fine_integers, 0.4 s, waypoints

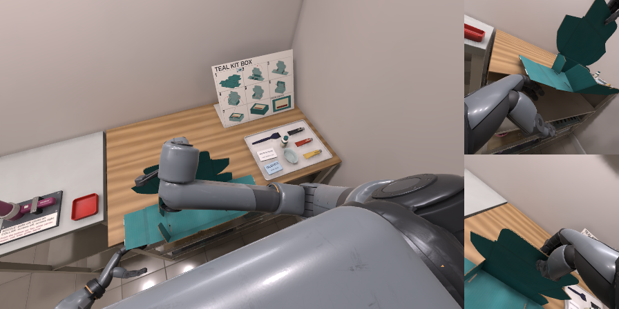R 452 18 1105, 7 1 -100, 100 -1 7, 0, tips 18 45 120, 25 59 124, 6 60 123, -14 60 122. L 293 257 823, -11 -88 -46, -99 12 0, 67, tips 17 -5 124, 27 -88 125, 6 -88 125, -16 -88 121. Base. Camera 115 -26 1613, 51 -20 -84, -36 -93 0
45226,1801,110487,22072,21798,875,0,1828,4531,11970,2459,5881,12364,560,5969,12346,-1368,5962,12197,29264,25730,82309,14352,-16247,8801,6679,1655,-496,12381,2735,-8834,12476,560,-8815,12502,-1631,-8840,12078,0,0,0

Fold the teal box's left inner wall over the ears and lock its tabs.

45156,1868,109906,22103,21844,696,0,2179,6256,11150,2361,4318,11701,560,5497,12115,-1372,5704,12114,29903,26433,86336,15080,-18703,7644,6696,1668,-459,12379,2728,-8857,12475,560,-8785,12505,-1599,-8781,12076,0,1,-1
